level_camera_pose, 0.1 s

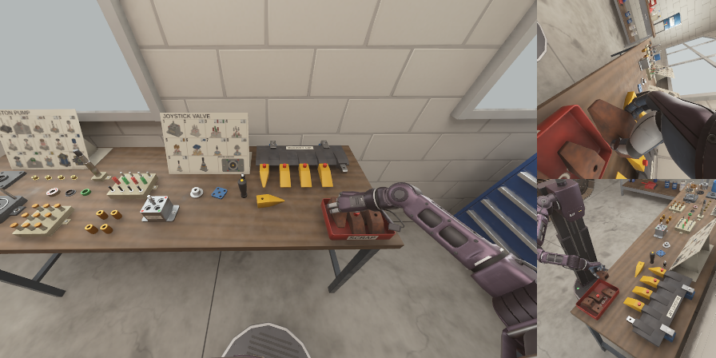R 248 514 361, 0 88 47, -100 0 0, 38, tips 13 16 104, 21 66 105, 5 66 105, -9 36 47, -18 35 43. Base. Camera 650, 0 71 70, 100 0 0
R562629340500588547400500500038t500500500i500500500m500500500r500500500l500500500 B500500500

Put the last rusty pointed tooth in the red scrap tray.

R562629341500588547400500500023t503541482i497476494m499477492r500499499 B501500500
